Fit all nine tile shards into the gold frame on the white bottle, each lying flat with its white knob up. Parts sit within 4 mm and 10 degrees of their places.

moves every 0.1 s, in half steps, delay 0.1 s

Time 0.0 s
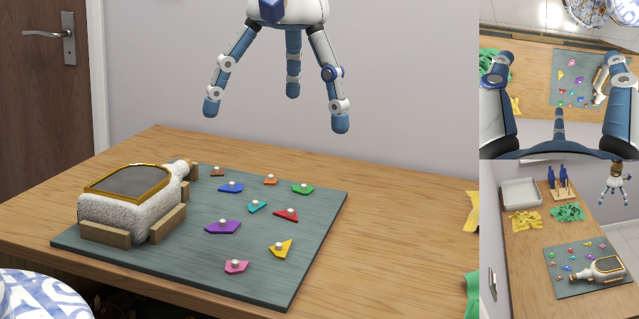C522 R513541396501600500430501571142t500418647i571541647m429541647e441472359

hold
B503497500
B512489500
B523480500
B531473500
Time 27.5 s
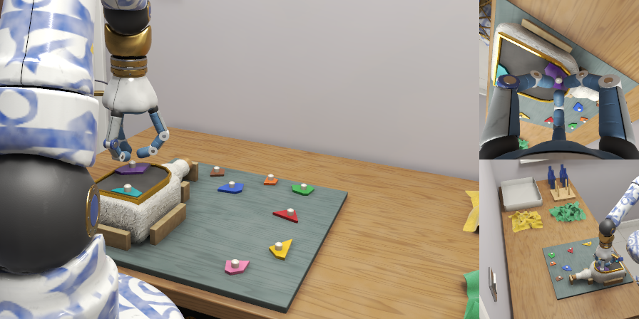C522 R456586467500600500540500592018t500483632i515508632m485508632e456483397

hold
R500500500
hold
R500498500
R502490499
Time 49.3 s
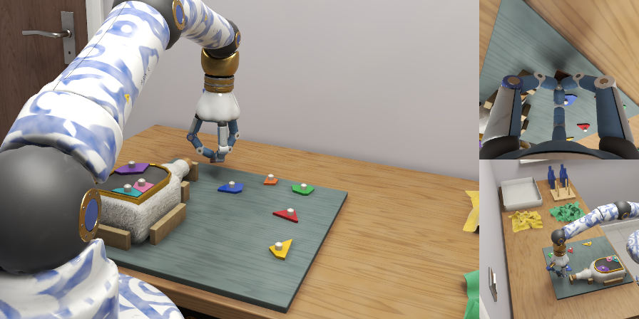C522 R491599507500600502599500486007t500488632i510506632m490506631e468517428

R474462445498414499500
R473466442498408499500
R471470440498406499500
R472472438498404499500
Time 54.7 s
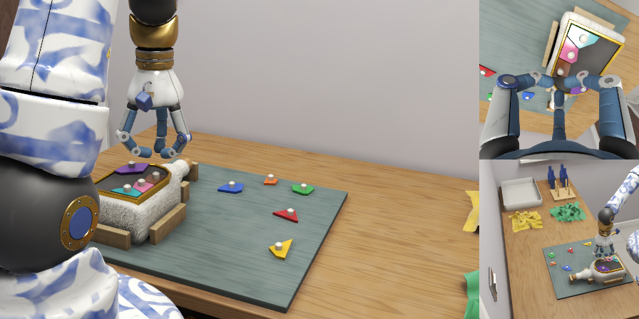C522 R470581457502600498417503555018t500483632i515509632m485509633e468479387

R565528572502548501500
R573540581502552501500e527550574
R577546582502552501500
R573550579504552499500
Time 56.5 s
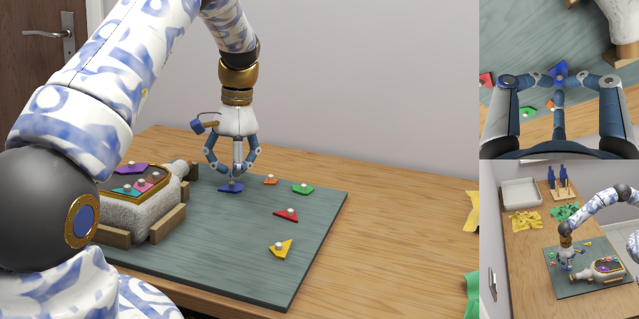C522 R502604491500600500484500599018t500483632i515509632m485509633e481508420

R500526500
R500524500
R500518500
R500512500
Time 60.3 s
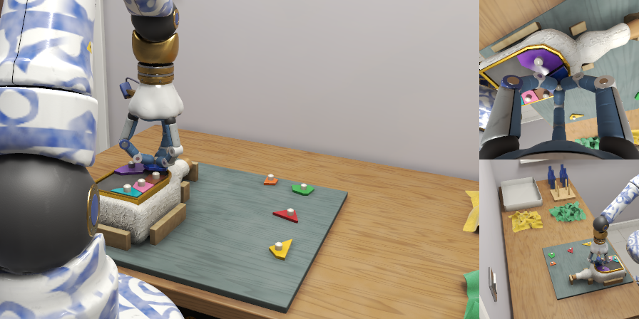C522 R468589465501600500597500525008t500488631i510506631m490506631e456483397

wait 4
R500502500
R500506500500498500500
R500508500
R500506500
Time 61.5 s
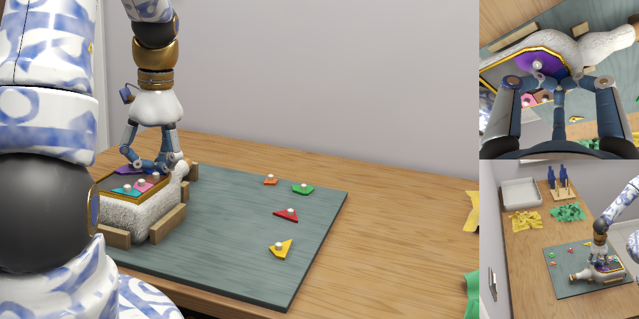C522 R468591466501600500596500526008t500488631i510506631m490506631e456484399

R500502500
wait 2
R500500500t500502499i497498498m504498498
R500498500t500500501i499500500m501500500
Rt500499500i501500500m499500500
Rt500498500i501501500m499501500
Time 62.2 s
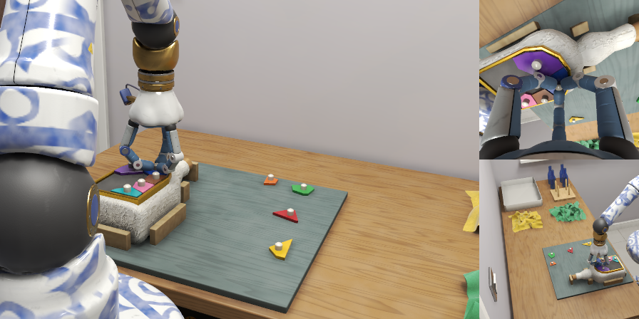C522 R468592466501600500596500526009t500487632i510506632m489506632e456484399

R500498500t500498499i502501499m498501499
R500496500t500498499
R500492500m498501500
R500488500t500499501i502501501
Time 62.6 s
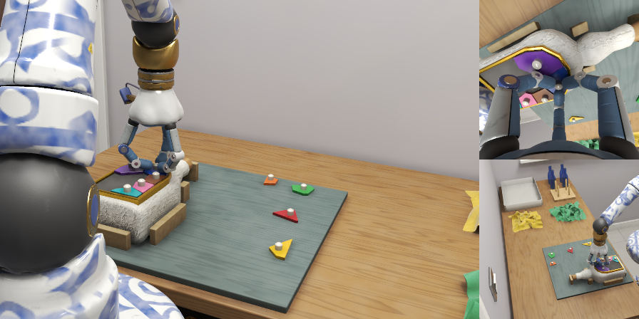C522 R468591466501600500596500526013t500485631i512507631m487507631e456484399

R501482498t500499501i502501501m498501501
R502478499t500499501i502501501
R502476501t500499501
R500478500i501501501
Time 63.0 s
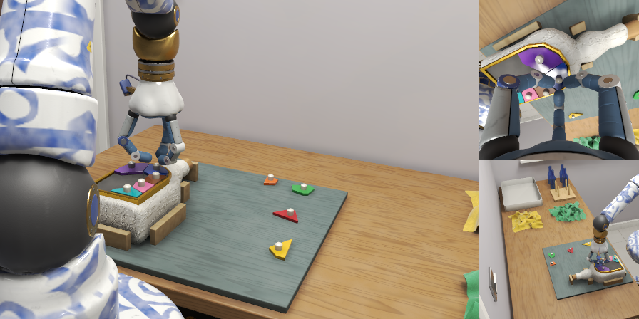C522 R468586466500600500596500526017t500483632i514508632m485508632e456482396

R500486500
hold
hold
hold
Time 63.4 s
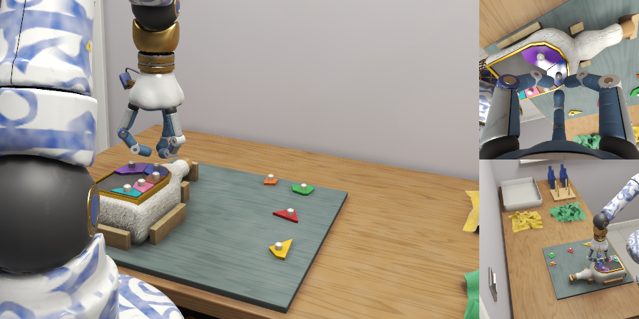C522 R468584466500600500596500526018t500483633i515509633m485508632e456482396

R500488500
R504478501
R521480508
R543490516500502500500
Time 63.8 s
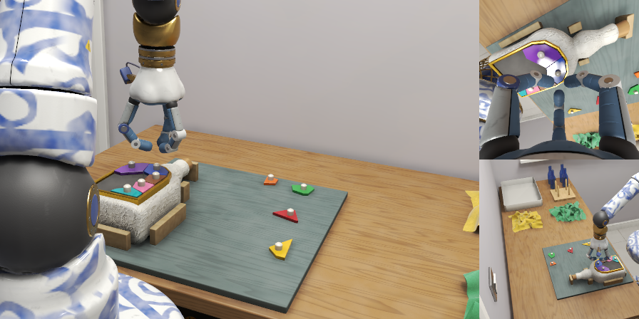C522 R470581466501600500596499526018t500483633i515509633m485508632e457482395

R569504528502504501500
R590514536502506501500
R603522541500506500500
R608526543502506501500
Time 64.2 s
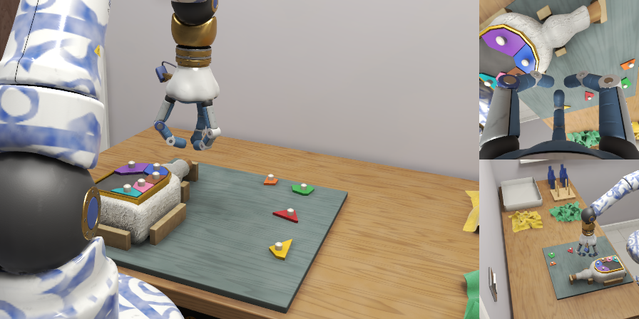C522 R489583474500600500597500523018t500483633i515509633m485508632e464488404

R608530543502508499500
R609532541502508499500
R610536543502506499500
R608536543502506499500
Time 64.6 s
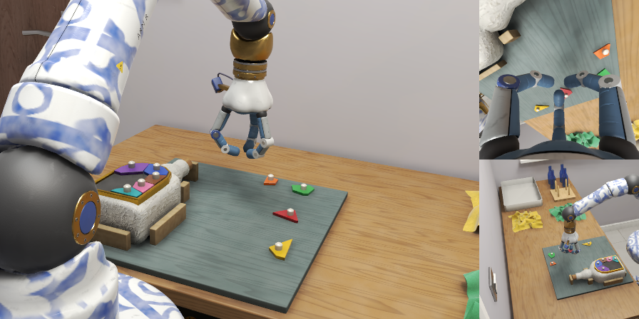C522 R510590482500600500598500518018t500483633i515509633m485508632e473497413

R603538539502508499500
R596538537504508499500
R579536530
R558532522502504499500
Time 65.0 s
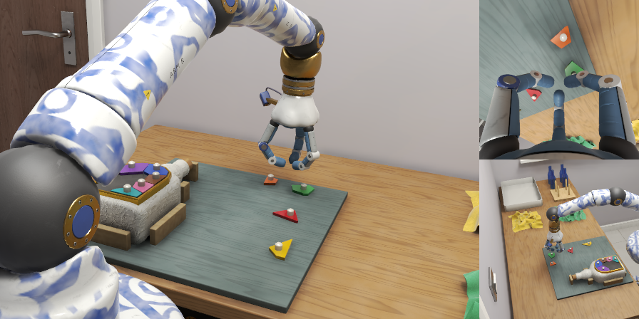C522 R533599491500600501599500513018t500483633i515509633m485508632e490520423

R534528514
R514522508
R503512503
hold
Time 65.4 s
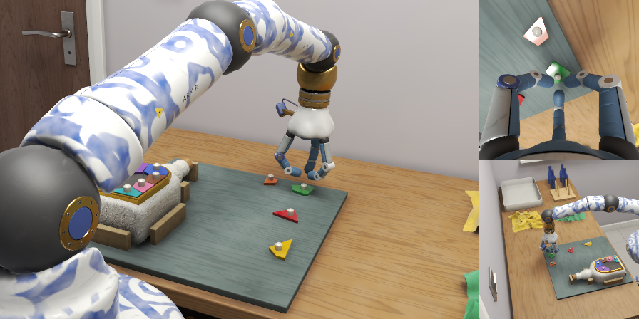C522 R538604493500600502599499511018t500483633i515509633m485508632e493528425

hold
hold
hold
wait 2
R499510496
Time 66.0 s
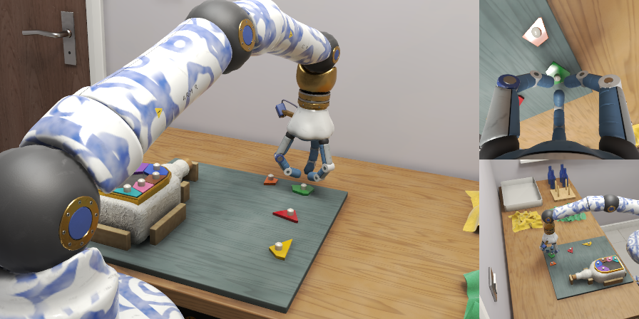C522 R538604493501600502599499511018t500483633i515509633m485508632e493527425

R498522493
R499524498
R500524500
R500518500
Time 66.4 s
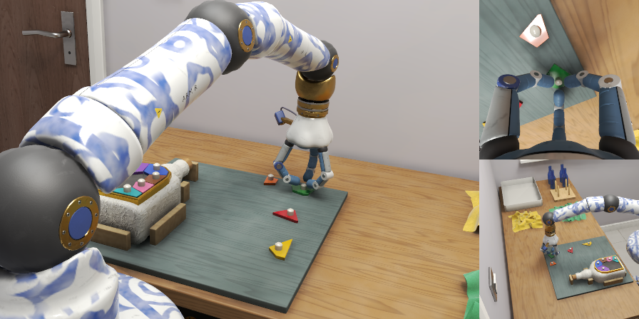C522 R538609492501600502599499511018t500483633i515509633m485508632e493528425

R500512500
hold
hold
Rt500503500i498498500m502499501
Rt500505500i496497500m504498501
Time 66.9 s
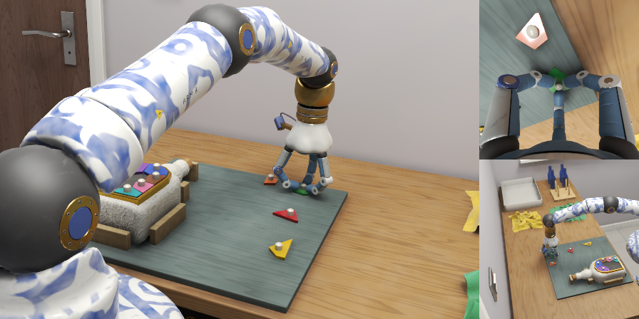C522 R538610492501600502599499511017t500484632i514508633m486508632e493529425

hold
Rt500499500i496498500m504498500
R500502500i495498500m504497500
Rt500502499i498499499m502499499
Rt500505497i495498496m505498496
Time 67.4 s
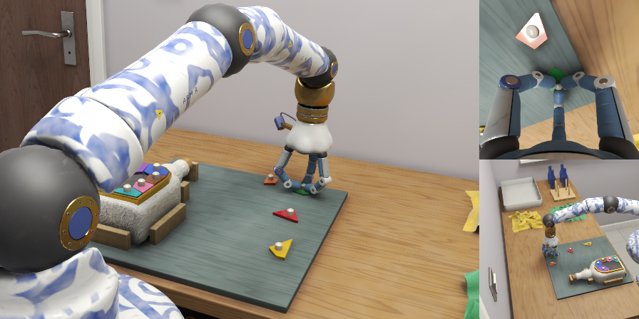C522 R538610492501600502599499511009t500485632i510506633m490506633e493529425

Rt500508496i492496493m508496494
Rm508495494
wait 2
R498488499
R495474496
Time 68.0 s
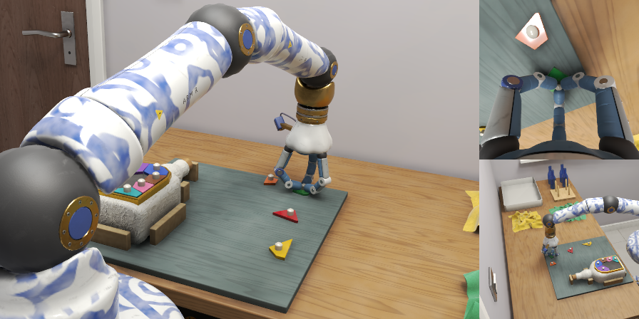C522 R538610492501600502599499511007t500488632i510506632m490506632e493528425

R477458487500498500500
R452450478500496500500
R426448469498492499500
R410452458498490499500
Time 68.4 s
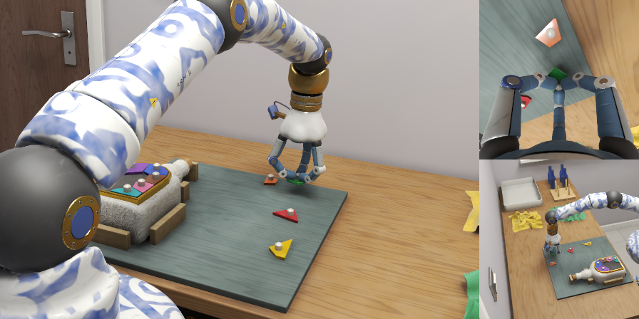C522 R530601489501600502599499514007t500488632i510506632m490506632e486513421

R403456454498490499500
R401460454498490501500
R401466454498488501500
R399470453498488501500
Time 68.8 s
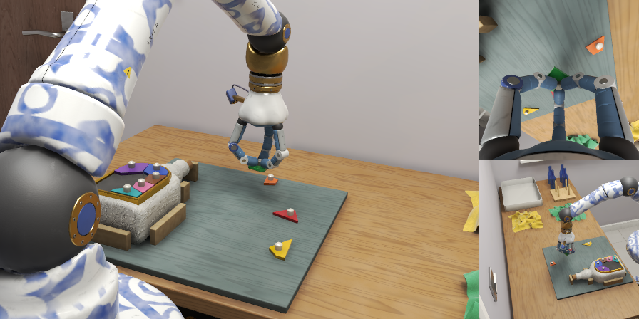C522 R509592479501600502598498522007t500488632i510506632m490506632e472494410

R398472455498488501500
R396474454498488501500
R399478453496488501500
R397482452496488501500
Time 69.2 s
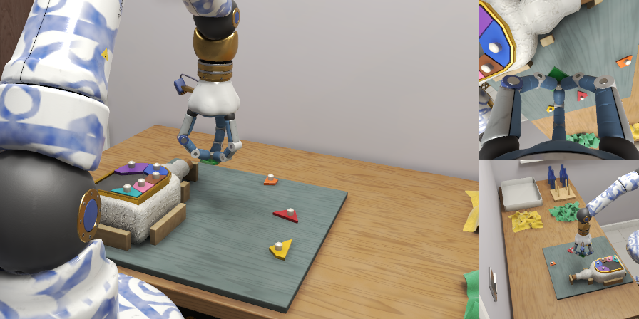C522 R489587470501600502596499529007t500488632i510506632m490506632e464486401

R400488455498490501500
R408494458498490501500i492496495m508496495
R427504465498492501500
R445514474498494501500
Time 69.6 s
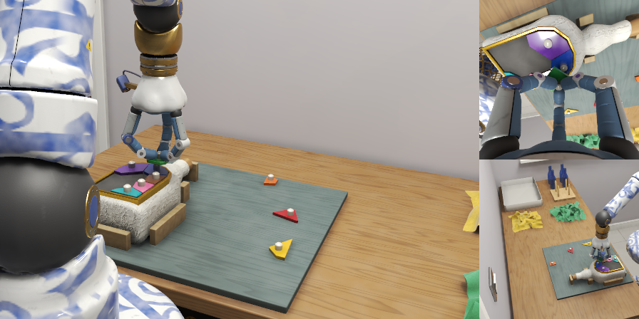C522 R466584459501600501592499538007t500488632i510506632m490506632e456479389

R468520487
R489520495
R498514499
hold
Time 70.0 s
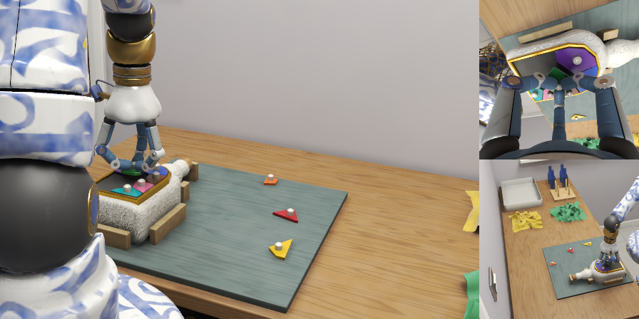C522 R460589456500600500592500540007t500488632i510506632m490506632e455479390

hold
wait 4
R499500502
R499502502500502500500
R499506502
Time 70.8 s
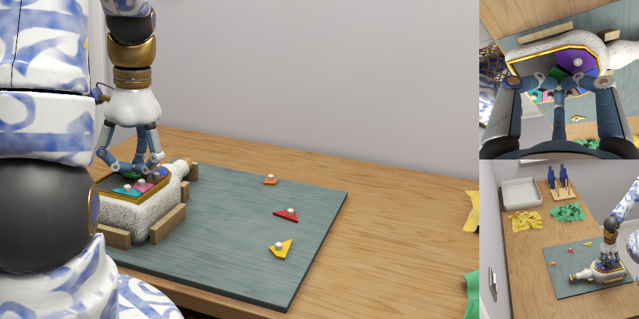C522 R460589457500600500592500540007t500488632i510506632m490506632e455479391

R500508500
R500506500
R500506500
R502506501t500506496i492497495
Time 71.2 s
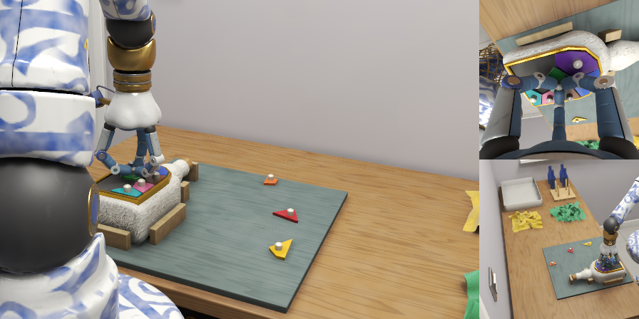C522 R460591457500600500592500539007t500488632i510506632m490506632e455480392

R506506500
hold
hold
R500500500
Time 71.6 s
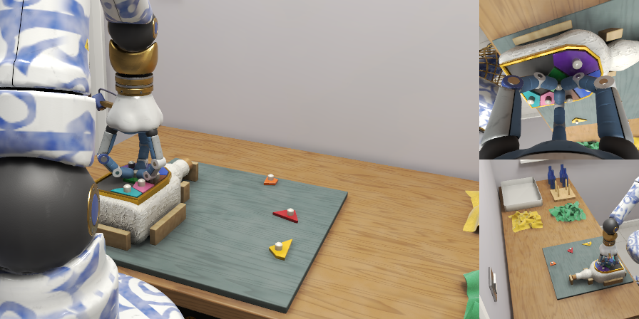C522 R460592457500600500592500539007t500488632i510506632m490506632e455480392

hold
hold
R500502500
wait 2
Rt500503498i496498498m504498497
R500500500t500500501i499500500m501500500
R500498500t500499500i501500500m499500500
Rt500498500i501501500m499501500
Rt500498499i502501499m498501499
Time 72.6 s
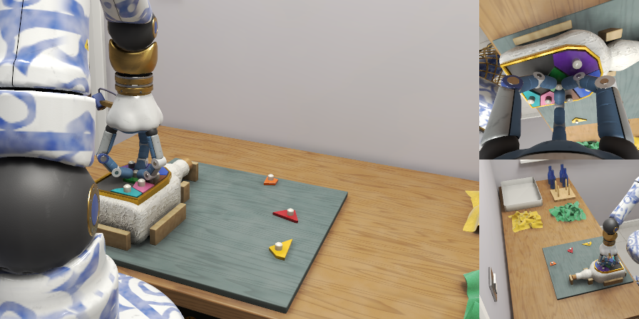C522 R460591457500600500592500539011t500486632i511507632m489507632e455480392

R500498500t500497499i502501499m498501499
R500492500i502501500m498501500
R500486500t500498501i502501501m498501501
R500482500i502501501m498501501
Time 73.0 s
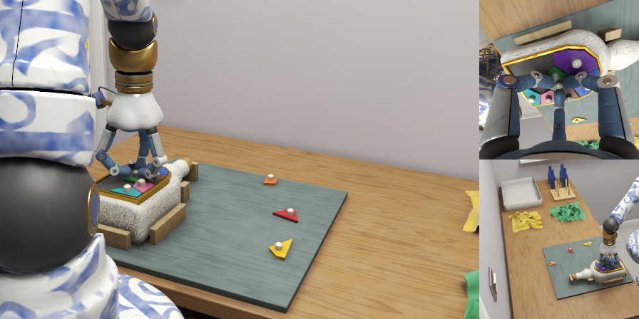C522 R460590457500600500592500539016t500484632i513508632m487508632e455480391

R500478500
R500476500
R500478500i501500500
R500486500
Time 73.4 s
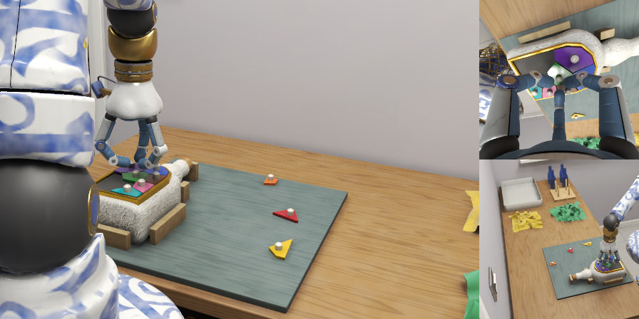C522 R460585457500600500592500539018t500483632i514509632m486509632e455478388

hold
hold
R502488501
R504476501
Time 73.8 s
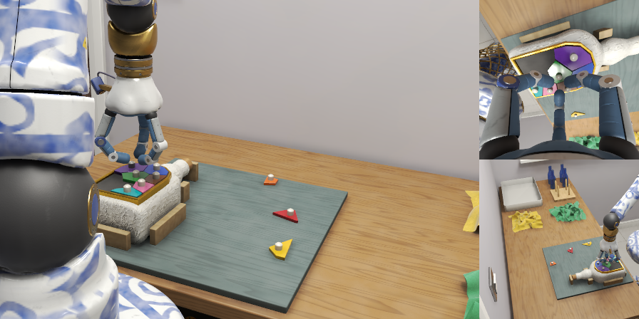C522 R460584457500600500592500539018t500483633i515509632m486509632e455478388

R519480514500496500500
R538490529502490501500
R562506546502480501500
R581514560502472499500e521530558
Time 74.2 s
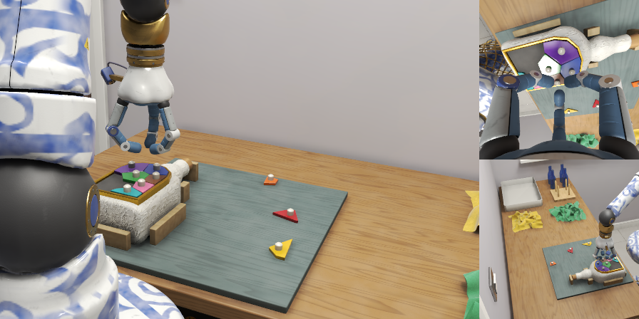C522 R468581463500600501588500547018t500483633i515509632m486509632e458480392

R591522569502470499500
R591526569502470499500
R597530571502468499500
R597534571502466499500
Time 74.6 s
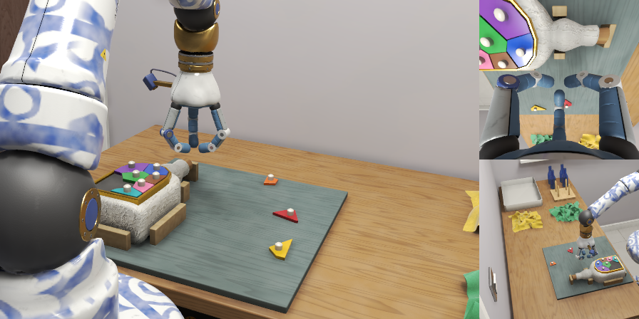C522 R489587478500600501575499566018t500483633i515509632m486509632e466491407

R595536570504466499500
R595536570504468499500
R589538568505468497500
R584540565505470497500
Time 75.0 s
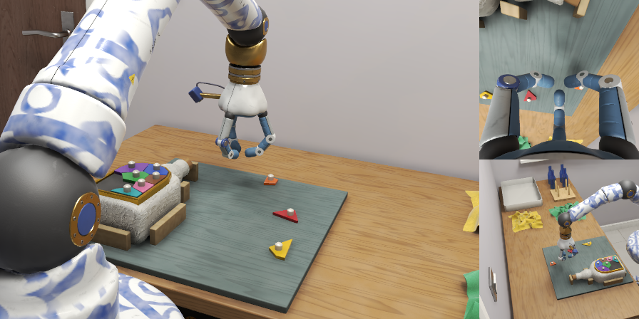C522 R510595493501600502556498583018t500483632i515509632m486509632e479508420

R570536553502474499500
R551532539502482499500
R529528523502490499500
R512524510502496499500
